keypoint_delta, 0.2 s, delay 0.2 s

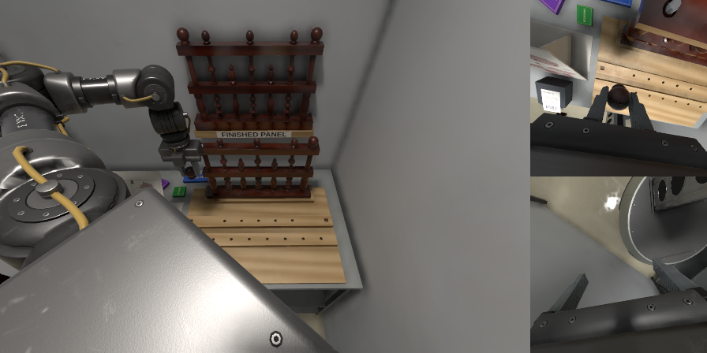R 206 987 -297, -1 100 2, -77 -2 64, 110. L -244 528 462, 0 100 0, 100 0 1, 34. Base. Head 39 50. Camera 1609, 0 77 64, 100 0 0

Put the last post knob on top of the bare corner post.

R500500500 L503487512467501500534501501 B500500500 E500500
